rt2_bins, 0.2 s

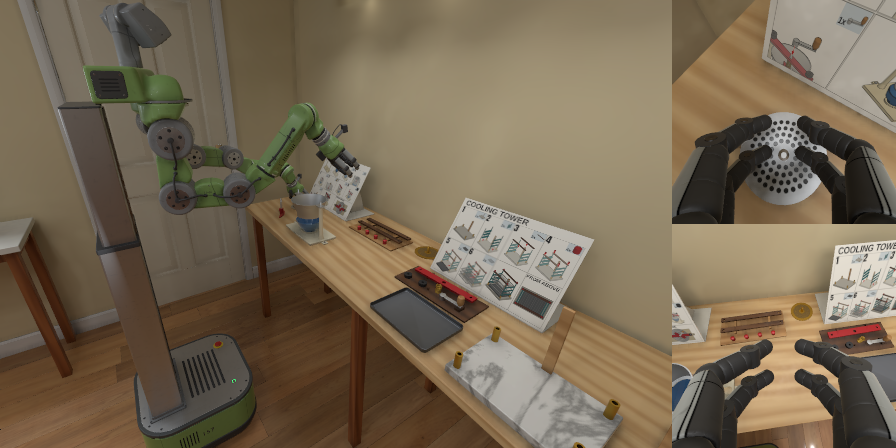R 621 -307 379, 67 -8 -74, -11 -99 1, 22, tips 19 -19 146, 18 19 146, -18 19 147, -18 -19 147. L 758 351 36, 50 29 -82, 50 -87 0, 25, tips 18 21 147, 18 -21 147, -18 -21 147, -18 21 147. Base. Camera -40 -1219 668, 50 76 -41, 84 -55 1

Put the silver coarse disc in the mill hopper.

0 128 128 128 128 128 128 210 128 128 128 128 128 128 128 128 128 128 128 128 128 128 127 128 128 128 204 128 128 128 128 128 128 128 128 128 128 128 128 128 128 128
